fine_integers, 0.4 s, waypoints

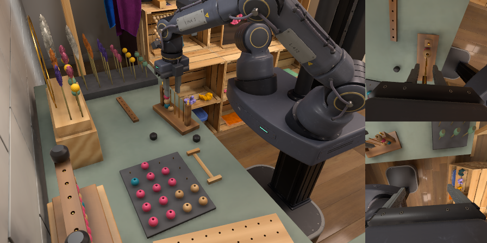R 230 -403 252, 1 0 -100, 0 -100 0, 110. L 393 -193 113, 1 0 -100, -99 -16 -1, 34. Base. Camera 737 580 612, -36 -72 -60, -90 44 1
22986,-40270,25184,31406,1,79,11000,39268,-19344,11310,-23936,20289,-90,3396,0,0,0

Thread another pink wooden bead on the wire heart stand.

22987,-40271,25186,31401,1,77,11000,44376,-13164,13767,-23943,20268,-39,3396,-5,0,-2
